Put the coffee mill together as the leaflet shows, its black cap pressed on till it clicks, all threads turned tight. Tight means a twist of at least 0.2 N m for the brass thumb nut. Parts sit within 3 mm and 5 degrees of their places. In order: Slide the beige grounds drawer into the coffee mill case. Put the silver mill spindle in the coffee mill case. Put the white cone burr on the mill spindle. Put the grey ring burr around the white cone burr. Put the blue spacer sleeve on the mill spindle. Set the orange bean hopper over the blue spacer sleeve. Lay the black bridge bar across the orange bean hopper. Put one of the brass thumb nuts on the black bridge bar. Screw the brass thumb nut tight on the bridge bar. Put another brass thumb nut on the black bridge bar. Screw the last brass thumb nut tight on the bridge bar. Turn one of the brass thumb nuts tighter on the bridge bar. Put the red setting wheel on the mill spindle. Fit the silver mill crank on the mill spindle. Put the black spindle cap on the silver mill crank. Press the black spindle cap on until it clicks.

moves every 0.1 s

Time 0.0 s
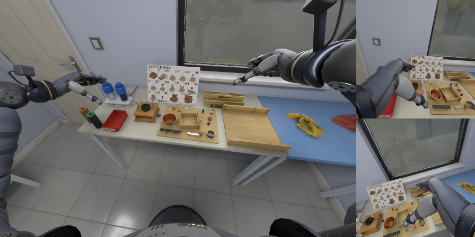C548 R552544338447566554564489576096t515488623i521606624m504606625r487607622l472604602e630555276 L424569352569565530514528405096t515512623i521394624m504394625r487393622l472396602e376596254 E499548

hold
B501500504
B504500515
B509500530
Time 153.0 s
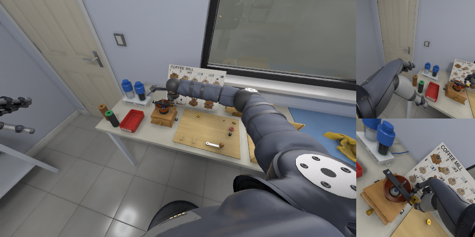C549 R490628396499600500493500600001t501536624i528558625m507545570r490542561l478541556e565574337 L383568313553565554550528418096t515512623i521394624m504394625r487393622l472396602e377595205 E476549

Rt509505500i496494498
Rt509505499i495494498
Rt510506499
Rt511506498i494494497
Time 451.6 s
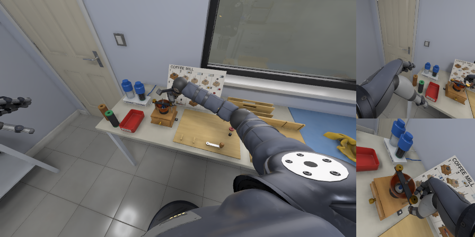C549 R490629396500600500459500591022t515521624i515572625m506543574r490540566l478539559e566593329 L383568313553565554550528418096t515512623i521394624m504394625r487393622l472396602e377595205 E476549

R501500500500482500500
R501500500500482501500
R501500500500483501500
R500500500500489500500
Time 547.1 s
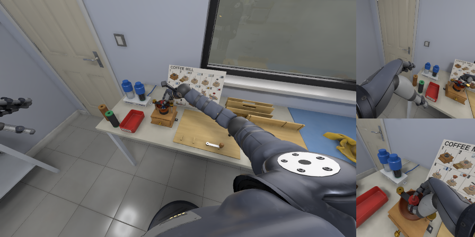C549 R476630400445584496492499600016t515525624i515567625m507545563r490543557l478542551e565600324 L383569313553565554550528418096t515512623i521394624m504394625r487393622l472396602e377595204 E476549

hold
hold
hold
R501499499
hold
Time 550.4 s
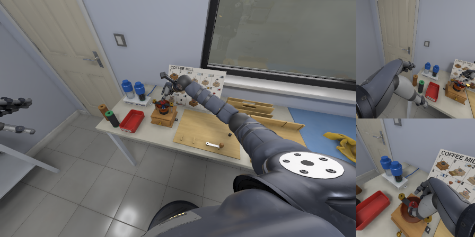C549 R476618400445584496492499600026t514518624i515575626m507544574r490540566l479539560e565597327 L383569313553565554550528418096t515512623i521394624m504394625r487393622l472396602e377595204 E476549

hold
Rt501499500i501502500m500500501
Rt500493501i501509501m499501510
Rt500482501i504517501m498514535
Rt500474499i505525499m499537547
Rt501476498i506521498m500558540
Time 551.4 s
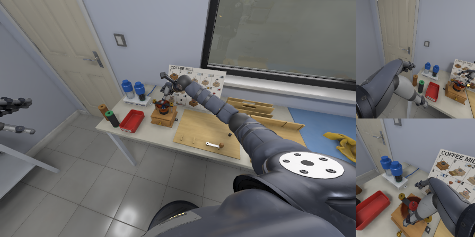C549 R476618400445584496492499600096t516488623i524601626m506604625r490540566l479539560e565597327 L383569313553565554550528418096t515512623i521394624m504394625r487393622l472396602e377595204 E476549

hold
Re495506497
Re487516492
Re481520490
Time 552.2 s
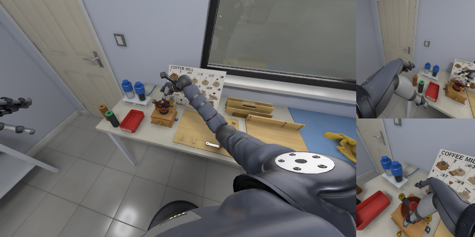C549 R476618400445584496492500600096t515487623i524601626m506606625r490540566l479539560e553608319 L383569313553565554550528418096t515512623i521394624m504394625r487393622l472396602e377595204 E476549

Re471513487
Re475510490
hold
hold
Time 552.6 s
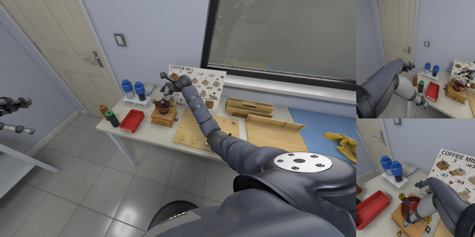C549 R476618400445584496492500600096t515487623i524601626m506606625r490540566l479539560e544612315 L383569313553565554550528418096t515512623i521394624m504394625r487393622l472396602e377595204 E476549

hold
R518493488501496497500t500505502i500499500m500497500
R534487475503491494500t500514502i500491500m500488500
R542486470504489493500
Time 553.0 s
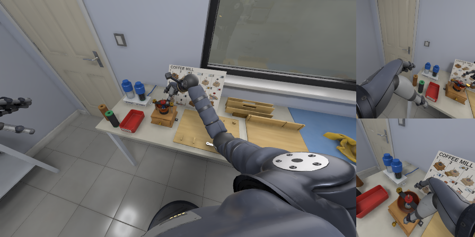C549 R486615393451587494484497599085t516496625i523595627m506599625r490540566l479539560e550614314 L383569313553565554550528418096t515512623i521394624m504394625r487393622l472396602e377595204 E476549

R542488469503489493500t499511500m500488500
R542493469503489494500t499509499i500494499m500488500
R541498470503489494500t500509500i500491500m500488500
R541504469503489493500t500511500i500490500m500488500
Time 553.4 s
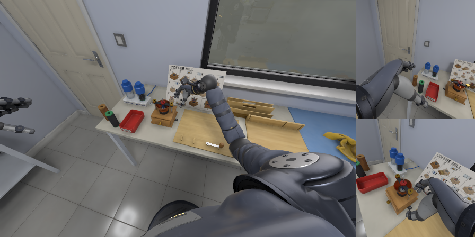C549 R504613380460591492468494595062t515508625i524586626m506584625r490540566l479539560e567616308 L383569313553565554550528418096t515512623i521394624m504394625r487393622l472396602e377595204 E476549

R541509469503488492500t500511500i500490500m500489500e538503477
R541513470503488492500i500491500m500495500
R540517471503488493500t500502500i500495500m500496500
R539519471503488493500t500498500i500499500m500499500
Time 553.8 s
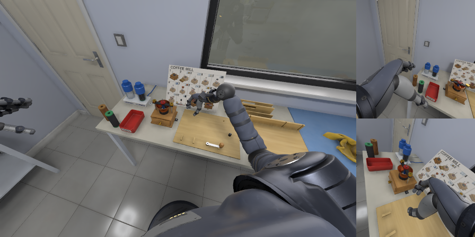C549 R522619367472596492451493587045t515517625i524576626m506576625r490540566l479539560e584617297 L383569313553565554550528418096t515512623i521394624m504394625r487393622l472396602e377595204 E476549

R538519471503489493500t500503499i500497499m500496499r500500499l500501499
R538520471503490493500t500502500i500499500m500499500r500501500l500501500
R538520472503489493500t500505499i500497499m500497499e527497461
R538520472503489493500t500501500i500501500m500501500
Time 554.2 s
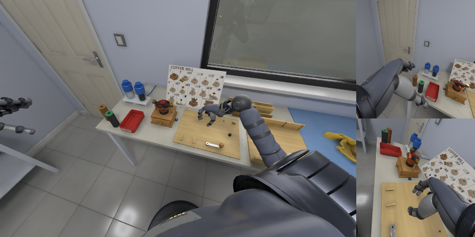C549 R539628355484598493437495578040t515519624i523574625m506574625r490541566l478540559e598616280 L383569313553565554550528418096t515512623i521394624m504394625r487393622l472396602e377595204 E476549

R537520472503490493500
R537520471503490493500t500499500i500501500
R538520471504489493500
R538521472504489493500
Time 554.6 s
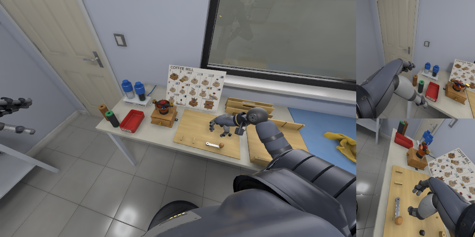C549 R556637342495600498425497567041t515519624i523575625m506575625r490541566l478540560e607613262 L383569313553565554550528418096t515512623i521394624m504394625r487393622l472396602e377595204 E476549

R535521474503490494500e507493463
R523520482501493496500
R510517492
R503512498500499499500
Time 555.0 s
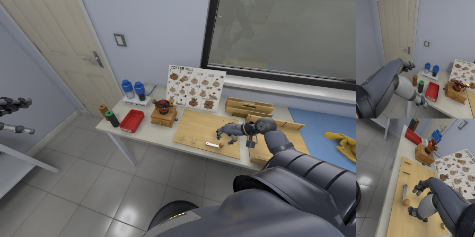C549 R565645336499600500420500560041t515519624i523575625m506575625r490541566l478540560e608611250 L383569313553565554550528418096t515512623i521394624m504394625r487393622l472396602e377595204 E476549

R501507500
R500503500
hold
hold
hold
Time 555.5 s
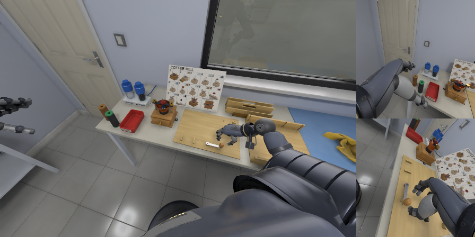C549 R565646336500600500420500560041t515519624i523575625m506575625r490541566l478540560e608611249 L383569313553565554550528418096t515512623i521394624m504394625r487393622l472396602e377595204 E476549

R500508500
R500515500
R500517500
R500515500t500503500i500497500m500497500
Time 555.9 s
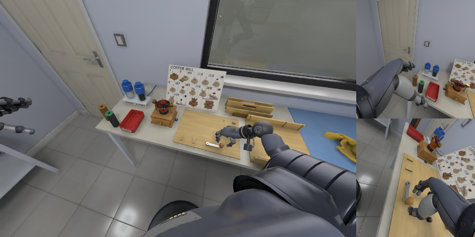C549 R565651336500600500420500560041t515519624i523575625m506575625r490541566l478540560e607612248 L383569313553565554550528418096t515512623i521394624m504394625r487393622l472396602e377595204 E476549

R500514500t500505500i500498500m500498500
R500513500t500502500i500498500m500498500
R500509500t500505500i500498500m500498500r500500499
R500506500t501513497i500494499m500494498r500500497l501500498
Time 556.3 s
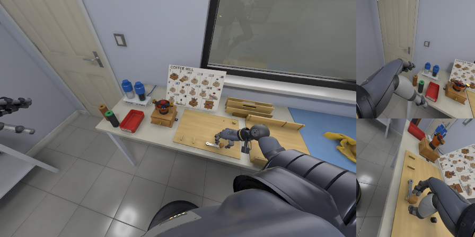C549 R565656336500600500420500560035t515522624i523572625m506573625r490541566l478540560e605613248 L383569313553565554550528418096t515512623i521394624m504394625r487393622l472396602e377595204 E476549

Rt500502500i500499500m500499500r500499500l501499500
Rt500496501
Rt499493502i500499501m500499502r500500502
Rt500497501i500497501m500497501
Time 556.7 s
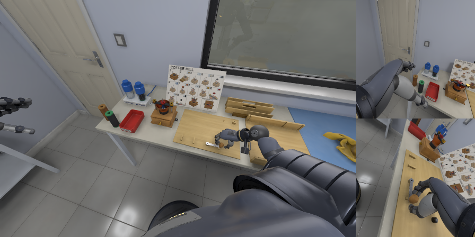C549 R565657336500600500420500560032t515524624i523571625m506571625r490540566l479539559e605613248 L383569313553565554550528418096t515512623i521394624m504394625r487393622l472396602e377595204 E476549

Ri500496500m500496500
Ri500494500m500494500
Ri500494500m500495500
Rm500495500
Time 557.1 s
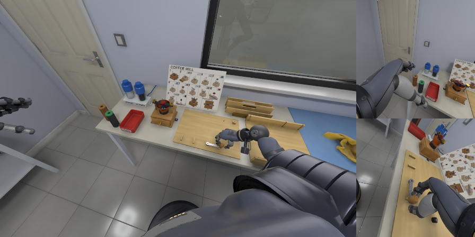C549 R565657336500600500420500560026t515523625i524565626m506564626r490540566l479539560e605613248 L383569313553565554550528418096t515512623i521394624m504394625r487393622l472396602e377595204 E476549

Ri500494500m500494500
Ri500494500m500495500
Ri500494500m500495500
Ri500497500m500494500
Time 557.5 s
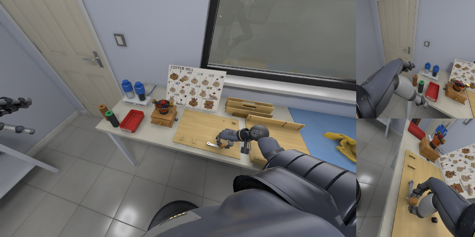C549 R565657336500600500420500560021t515523625i524559626m506559626r490540566l479539560e605613248 L383569313553565554550528418096t515512623i521394624m504394625r487393622l472396602e377595204 E476549

Rt500507499i500497499m500498499
Rt501516496i499494497m500495497r500500498l500501498
Rt502525493i498490496m499492495r500500497l500500497
Rt502525492i497488495m499490494
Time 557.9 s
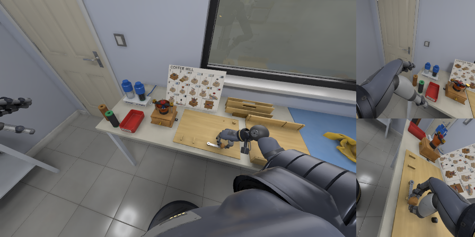C549 R565657336500600500420500560018t515525624i524558626m506558625r490540565l479539558e605613248 L383569313553565554550528418096t515512623i521394624m504394625r487393622l472396602e377595204 E476549

Rt502524493m499489495r500500497l501500497
Ri497487495m500489495r500500497
Ri498487495l501501498
Rr500500497l500500498
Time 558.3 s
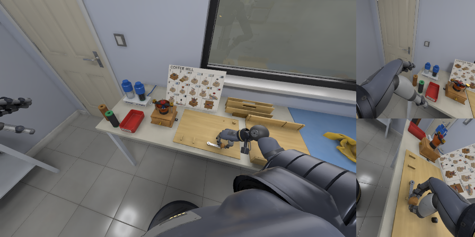C549 R565657336500600500420500560017t515525624i523558626m506558625r491540561l480539555e605613248 L383569313553565554550528418096t515512623i521394624m504394625r487393622l472396602e377595204 E476549

hold
Rr499500497l500500498
hold
R500498500
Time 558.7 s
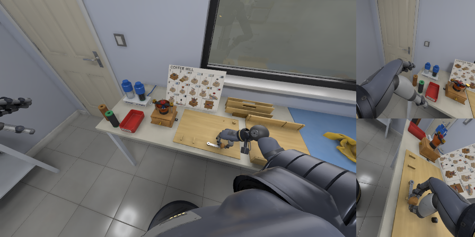C549 R565657336500600500420500560017t515525624i524557625m506558625r490540558l479540553e605613248 L383569313553565554550528418096t515512623i521394624m504394625r487393622l472396602e377595204 E476549

R499489500r500501498l500501499
R497479502
R488474510
R478472519
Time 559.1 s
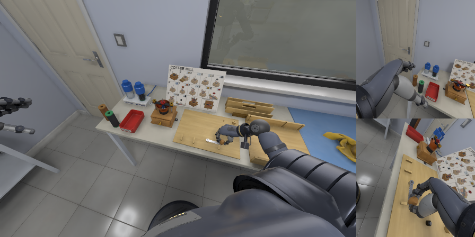C549 R561648339500600500420500560017t515525624i524557625m506558625r490541557l479540552e607612251 L383569313553565554550528418096t515512623i521394624m504394625r487393622l472396602e377595205 E476549

R470473526r500502499l500501499e497504541
R466475529e493504547
R465476530500499500500e491502550
R464476530e488500550
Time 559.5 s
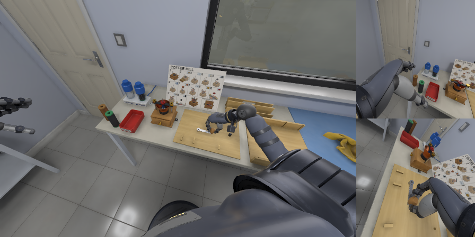C549 R547637351500600499419501559017t515525624i524557625m506558625r490543556l478541551e605613271 L383569313553565554550528418096t515512623i521394624m504394625r487393622l472396602e377595204 E476549

R464475530e484498549
R465475530e480497548
R464475529e476497546
R464475529e472496545
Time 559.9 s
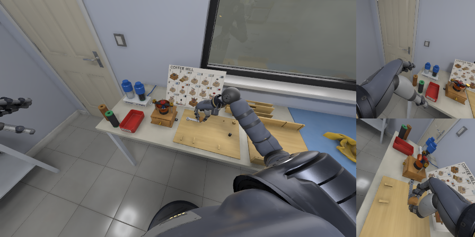C549 R531627364500600499419501559017t515525624i524557625m506558625r490543556l478541551e596612293 L383569313553565554550528418096t515512623i521394624m504394625r487393622l472396602e377595204 E476549

R464475529e469494542
R464475530e466491540
R464475530501499501500e464489538
R464476530
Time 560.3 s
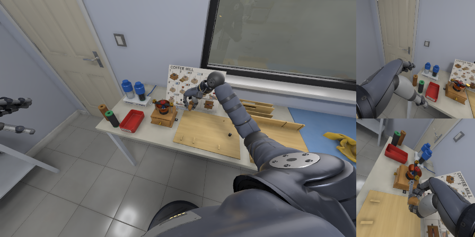C549 R515616378500600499419500558017t515525624i524557625m506558625r490543556l478541551e581608311 L383569313553565554550528418096t515512623i521394624m504394625r487393622l472396602e377595204 E476549

R464477530
R463478530
R462483531
R464489530t503524493
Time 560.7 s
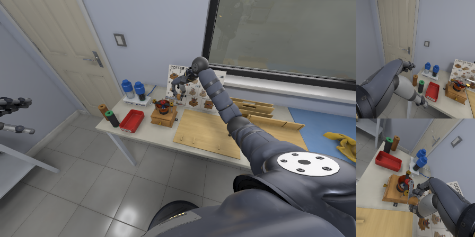C549 R499608391500600499419500558017t515525624i524557625m506558625r490543556l478541551e564600324 L383569313553565554550528418096t515512623i521394624m504394625r487393622l472396602e377595204 E476549

R475499520
R488507509
R497509504
R500505502
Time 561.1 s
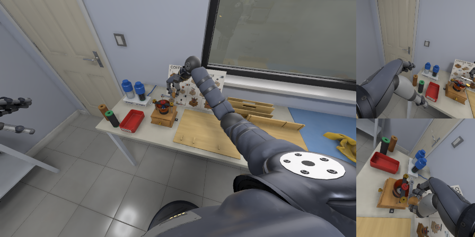C549 R494610396500600500419500559017t515525624i524557625m506558625r490543556l478541551e557597327 L383569313553565554550528418096t515512623i521394624m504394625r487393622l472396602e377595204 E476549

hold
R499501500
hold
hold
hold
